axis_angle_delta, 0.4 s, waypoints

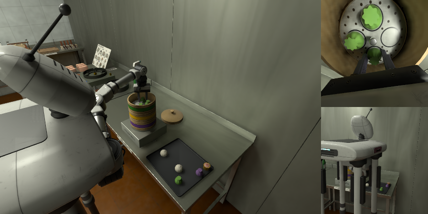R 647 455 260, 0 0 -100, -87 50 0, 40. Base. Camera 189 -452 872, 46 69 -56, 83 -56 -1

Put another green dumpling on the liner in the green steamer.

position: 0.1 0.0 -0.1; gripper: 5.4
base: 0.0 0.0 0.0
